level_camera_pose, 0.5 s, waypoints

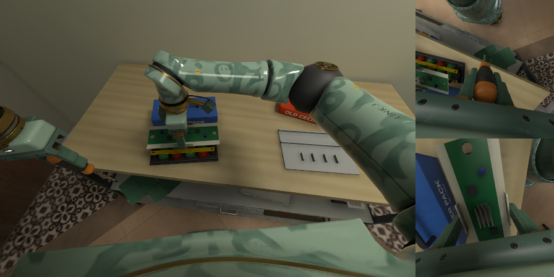R -78 413 285, 1 100 0, 7 0 -100, 84. L -306 337 151, 20 98 1, -98 20 -1, 29. Base. Camera 522, 0 84 54, 100 0 0
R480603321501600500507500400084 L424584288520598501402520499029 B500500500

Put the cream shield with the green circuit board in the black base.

R478605320500600500507500400081 L424584288520598501402520499000
